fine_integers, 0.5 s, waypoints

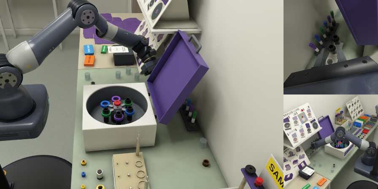R 703 98 95, 45 -70 -56, -84 -54 0, 32. Base. Camera 400 -862 792, 16 78 -61, 99 -16 6
70282,9819,9527,21398,-11633,11323,3175,0,0,0

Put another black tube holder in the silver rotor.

71454,7849,8084,21400,-11497,11439,3175,-9,-19,1
